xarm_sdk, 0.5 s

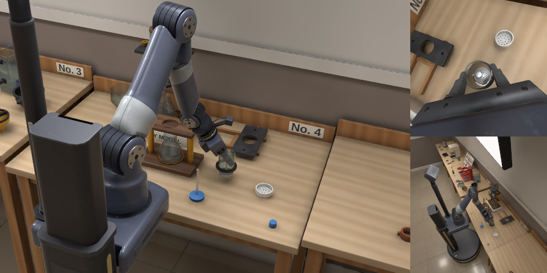R 451 -185 840, 34 -45 -83, -79 -61 0, 55. Base. Camera -970 -592 1878, 79 27 -55, 35 -94 4
arm.set_servo_cartesian([450.5, -184.7, 839.8, 179.7, -34.3, -52.0])
arm.set_gripper_position(429)
base.move(0.0, 0.0, 0.0)

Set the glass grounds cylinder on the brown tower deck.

arm.set_servo_cartesian([393.8, -107.4, 941.5, 179.8, -34.4, -37.4])
arm.set_gripper_position(383)
base.move(0.0, -0.3, 0.0)
